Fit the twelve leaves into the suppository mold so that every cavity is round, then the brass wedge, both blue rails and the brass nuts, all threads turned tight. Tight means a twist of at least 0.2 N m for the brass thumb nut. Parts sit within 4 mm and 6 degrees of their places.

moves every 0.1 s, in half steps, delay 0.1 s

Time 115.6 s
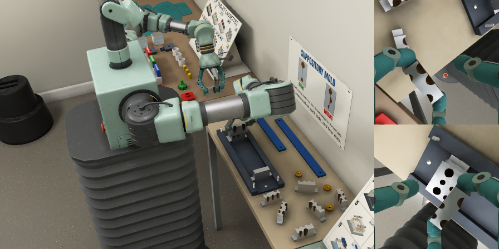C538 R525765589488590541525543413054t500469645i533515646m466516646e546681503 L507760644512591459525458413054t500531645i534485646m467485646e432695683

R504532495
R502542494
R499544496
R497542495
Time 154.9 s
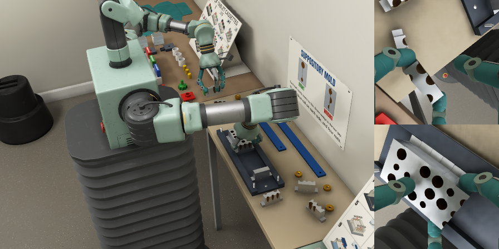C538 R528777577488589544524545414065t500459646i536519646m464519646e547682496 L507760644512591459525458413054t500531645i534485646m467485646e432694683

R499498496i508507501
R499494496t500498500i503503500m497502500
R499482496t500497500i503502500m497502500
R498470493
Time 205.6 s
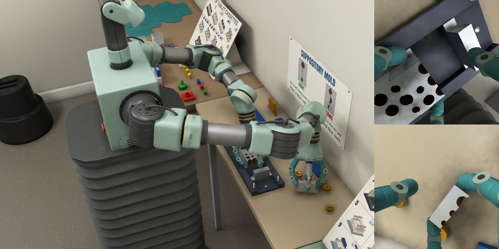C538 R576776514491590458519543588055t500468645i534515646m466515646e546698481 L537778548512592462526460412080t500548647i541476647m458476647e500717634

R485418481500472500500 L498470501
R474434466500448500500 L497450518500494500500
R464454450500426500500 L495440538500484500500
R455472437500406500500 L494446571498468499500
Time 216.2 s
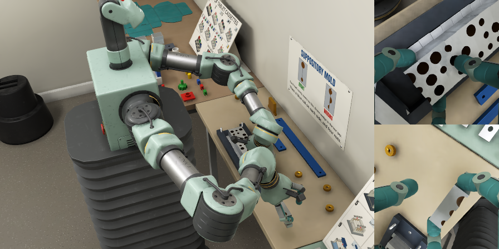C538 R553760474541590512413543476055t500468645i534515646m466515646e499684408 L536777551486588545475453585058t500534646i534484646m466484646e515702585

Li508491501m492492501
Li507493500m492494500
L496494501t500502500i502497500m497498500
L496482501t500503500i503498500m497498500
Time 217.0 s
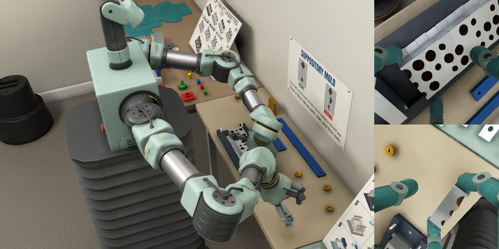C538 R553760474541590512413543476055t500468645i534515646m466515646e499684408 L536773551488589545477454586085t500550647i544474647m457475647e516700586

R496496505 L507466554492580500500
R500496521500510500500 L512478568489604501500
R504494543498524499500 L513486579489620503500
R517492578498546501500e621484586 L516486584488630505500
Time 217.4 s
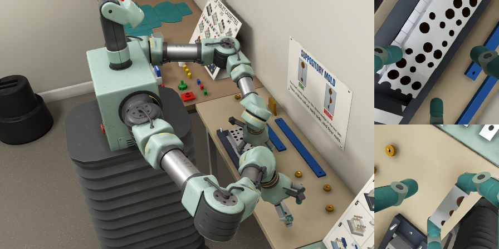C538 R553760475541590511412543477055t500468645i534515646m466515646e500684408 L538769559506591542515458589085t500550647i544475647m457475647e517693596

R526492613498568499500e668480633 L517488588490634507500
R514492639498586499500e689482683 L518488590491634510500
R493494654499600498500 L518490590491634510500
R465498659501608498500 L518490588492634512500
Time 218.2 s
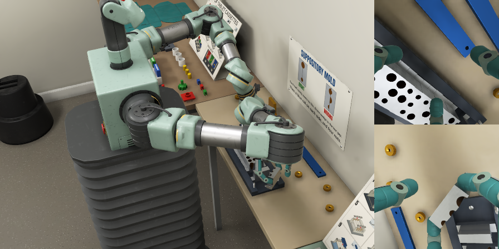C538 R548761516531591471433542561055t500468645i534515646m466515646e545685469 L546767586527596499596473491085t500550647i544475647m457475647e502680644

R448518616500588500500e514552654 L523494573502616509500
R456518598500572500500 L522494569504610507500
R466514576500556500500 L521494564506606508500
R475510557500544500500 L519492564507606506500
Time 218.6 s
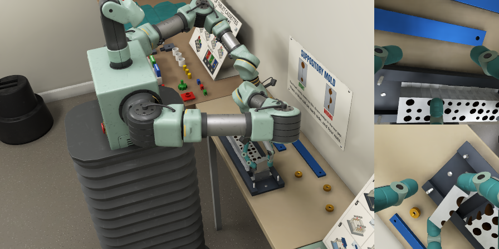C538 R541764533516590460464543583055t500468645i534515646m466515646e547692490 L549766597518598487576478438085t500550647i544475647m457475647e496676651

R485506537502528499500 L519492564509608507500
R490502520502516501500 L519492566509610505500
L521492566511614505500
L522492569512620503500
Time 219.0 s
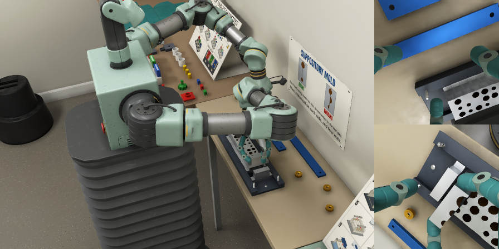C538 R539765538511590459474543587055t500468645i534515646m466515646e546695495 L552766607506599485531484406085t500550647i544475647m457475647e496676651

L521494571512626501500
L522494575513632498500
L522496577514634496500
L521496581514636494500
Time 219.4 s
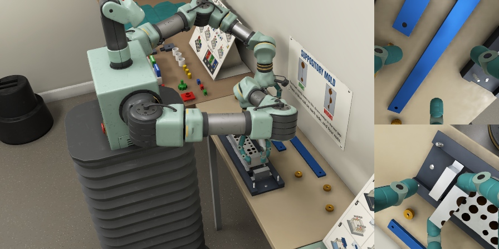C538 R539765538511590459474543587055t500468645i534515646m466515646e546695495 L555765617498599489475489404085t500550647i544475647m457475647e497676649

L521496579512634493500
L520494574511628491500
L516494567509616492500
L511496555507594491500
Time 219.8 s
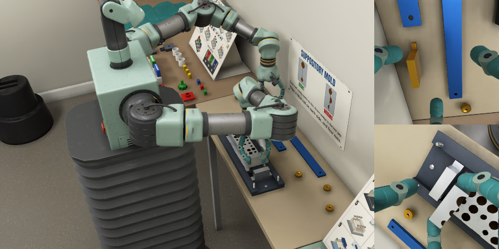C538 R539765538511591459474543587055t500468645i534515646m466515646e546695495 L559765629498600497419496442085t500550647i544475647m457475647e498676648

L507498540506568493500
L504498524503542497500
hold
hold
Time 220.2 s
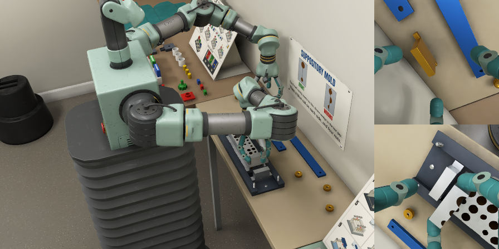C538 R539765538511590459474543587055t500468645i534515646m466515646e546695495 L561765636500600500403500475085t500550647i544475647m457475647e497676650

hold
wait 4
R499498496 L497498495
hold
hold
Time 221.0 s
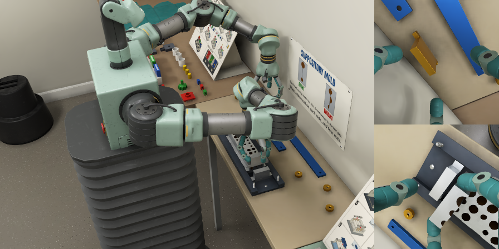C538 R539765538511590459474543587055t500468645i534515646m466515646e546695495 L561765636500600500403500476085t500550647i544475647m457475647e497676650

L497496495
R499496498
L497496497
hold
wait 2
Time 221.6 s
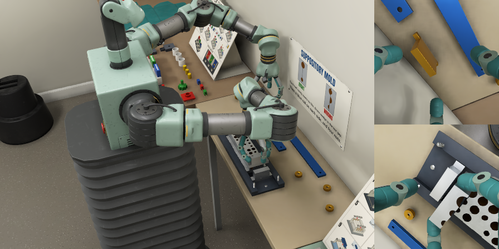C538 R539765537511590459474543587055t500468645i534515646m466515646e546695495 L561765635500600500403500476085t500550647i544475647m457475647e497676650

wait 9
R499506504498502499500 L496510499501498498500t500497500i497502500m503502500
R500516506496502499500 L496524499t500496500i495503500m504503500
R498532508e496518522 L496544499t500497500i497502500m503501500
R498542506e496516522 L496554499500498500500t500497499i496502499m504502499
R498544501 L498556499t500500499i501500500m500500499
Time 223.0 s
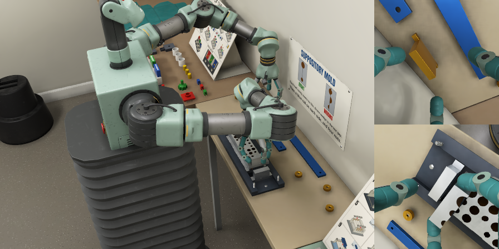C538 R540768538511590457475544586055t500468645i534515646m466515646e546697497 L560769636500600500403500476078t500547647i540477647m460477647e498680649

R499542498 L498552499t500496500i497502500m503502500
R499534498 L497538497t500488500i490506500m510506500
R498528499501500498500 L497524497
R497520503 L497512497t500492500i493504500m506504500
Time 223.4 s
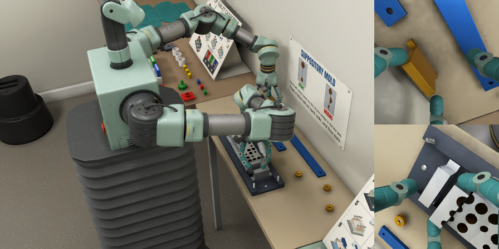C538 R540775538511590457475544586055t500468645i534515646m466515646e545700498 L561777636500600500403500475065t500539646i536480647m465480647e499685648

R495512505 Lt500501500i497501499m501501499
R496506505500500500500 L498502499t500500499i493503498m506502498
R496502505i490498498m510498498 Lt500496498i489505496m510505497
Rt500496501i494500499m506500499
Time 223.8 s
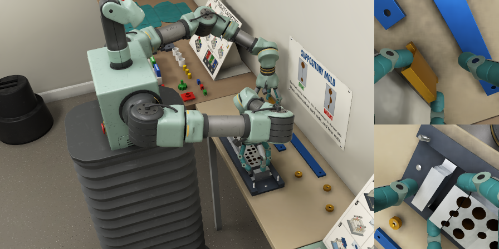C538 R539777539512590457475545586055t500468645i534515646m466515646e545701499 L561779636500600500403500475059t500536646i534482646m467482646e499686648

R498500501t500489501i502505500m498505500 L498494499t500492498i485506496m513506497
Rt500485502i508508501m492508501 L498484499i486505497
R498498499t500488501i508509500m492509500 L498470499
Ri507507500m493507500 L499448498t500499500
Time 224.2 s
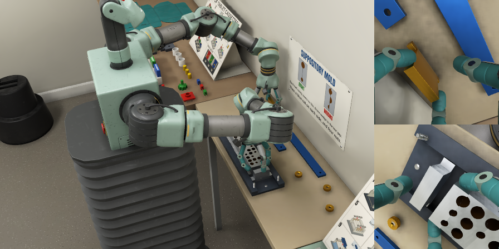C538 R539778540511590457475545586070t500456646i538520647m463520646e545702500 L561778636500600500403500475050t500528644i533486646m468486646e499685648

R497494497i503503500m497503500 L497428495501498498500
R497482495t500496500i503502500m497502500 L493416479500492500500
R498470493t500497500 L491414460500484500500
R502452480504500501500 L483432429500470500500e506448485
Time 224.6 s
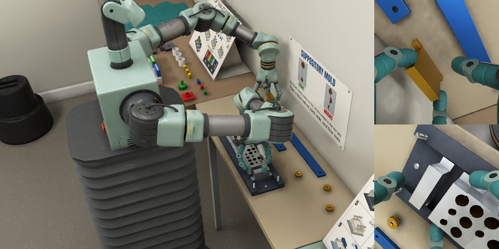C538 R539777540511589457475545586082t500451646i543525646m457525646e545700500 L561769635500600500404500473049t500527644i533487646m468487646e498678649

R508442459510500503500 L479454400500456500500e516460473
R516446423517500505500 L472472371500444500500e524466461
R524456393524500505500 L469480352500436500500e530478452
R529464363529500506500 L468482341500430500500e535480441
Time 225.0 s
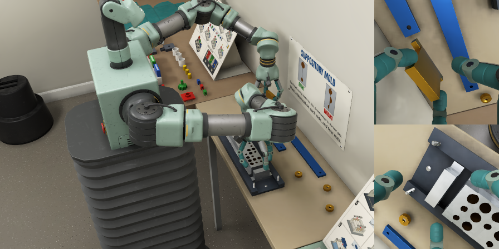C538 R540770535511591460475541588085t500450646i544525646m456525646e546696492 L558763623500600500410500456049t500527644i533487646m468487646e499672647

R534464343535500508500 L466484336500428500500
R535462333537500510500 L466488336500426500500
R536462329538500511500 L464490336500426500500
R533466339537500508500 L465492338498426499500
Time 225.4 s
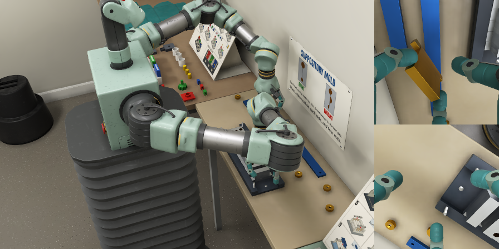C538 R546765514507597476473525593085t500450646i544525646m456525646e542693459 L554761599500600500432500427049t500527644i533487646m468487646e504669638

R530472351533502507500 L464496340498426499500
R524478380527500506500 L464500340498426499500
R519484410520500504500 L464502340500426500500
R512490445 L464504340500426500500
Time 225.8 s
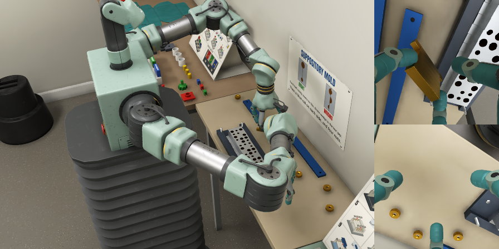C538 R551761489501600496473504596085t500450646i544525646m456525646e522691426 L549761571500600500469500405049t500527644i533487646m468487646e512670620

L466506343500426500500
R501496490502500501500 L466508351499430498500
L469506362499436498500
L472506388499448498500
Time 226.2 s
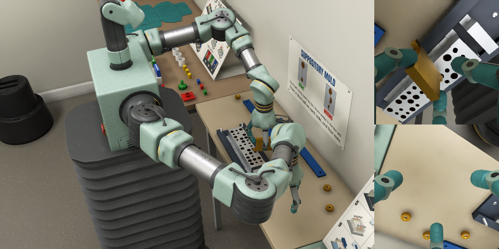C538 R552760484501600500472500596085t500450646i544525646m456525646e519690423 L545762550500600500502500400049t500527644i533487646m468487646e516672607

L479504415500462500500
L485502450500476500500
hold
hold
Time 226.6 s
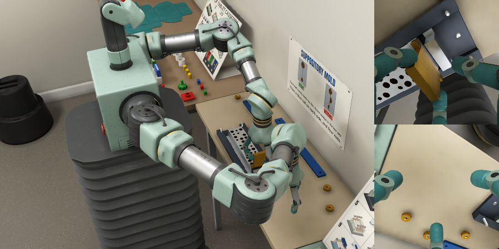C538 R552760484501600500472500596085t500450646i544525646m456525646e519690423 L541764535500600500526500403049t500527644i533487646m468487646e517675594

L496496499
hold
hold
hold
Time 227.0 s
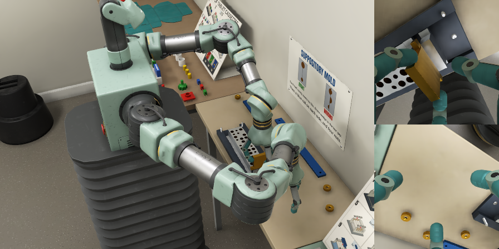C538 R552760484501600500472500596085t500450646i544525646m456525646e519690423 L541764533500600500528500404049t500527644i533487646m468487646e517676593

hold
R495498503
R495498505
hold
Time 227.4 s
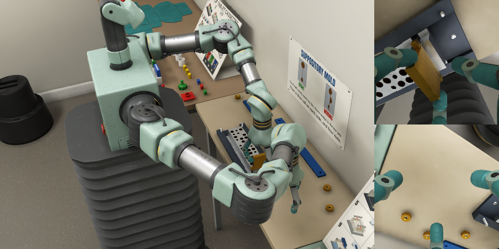C538 R552760484501600500472500596085t500450646i544525646m456525646e519690423 L541764533500600500528500404049t500527644i533487646m468487646e517676593

hold
L498494501
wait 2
L493496509500498500500
L490498514500496500500
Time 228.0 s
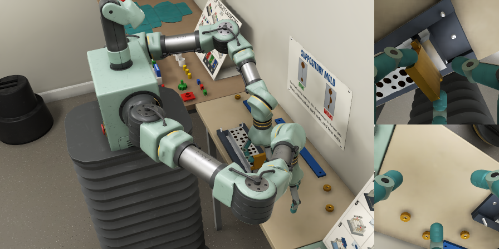C538 R552760485501600500472500596085t500450646i544525646m456525646e519691423 L541764533500600500528500404049t500527644i533487646m468487646e517676593

L489500516
L493502510
L496504507
R498496501 L497506503
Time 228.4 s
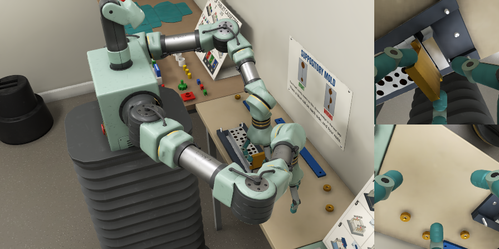C538 R552760485500600500472500596085t500450646i544525646m456525646e519691423 L540764535500600500529500404049t500527644i533487646m468487646e517676595

L498506501
L496506501
L496506501
L496504501
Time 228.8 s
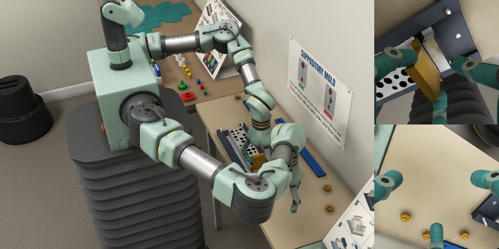C538 R552760485500600500472500596085t500450646i544525646m456525646e519691423 L540766535500600500529500404049t500527644i533487646m468487646e517677595

hold
L498498501
hold
hold
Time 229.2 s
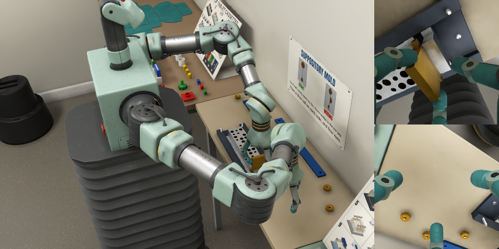C538 R552760485501600500472500596085t500450646i544525646m456525646e519691423 L540767535500600500529500404049t500527644i533487646m468487646e517678595

L496506501
L496518499
L496528499
L499534498
L498532499
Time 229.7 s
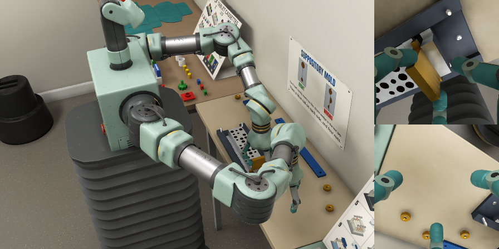C538 R552760485501600500472500596085t500450646i544525646m456525646e519691423 L540770535500600500529500404049t500527644i533487646m468487646e517680594

L498530501
L498524501
L498516501i488503497m512503497
Lt500505501i493500498m507500498
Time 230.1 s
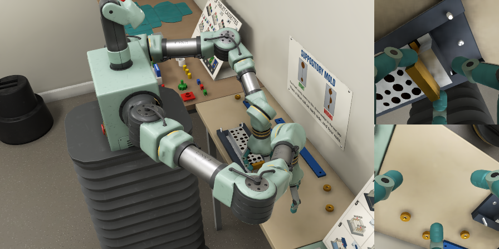C538 R552760485501600500472500596085t500450646i544525646m456525646e519691423 L540775535500600500529500404049t500527644i533487646m468487646e517684593

Lt500514502i502495500m497495500
Lt500519503i509491501m491491501
Lt500516502i509490501m490490501
L498496501i508491501m492492501
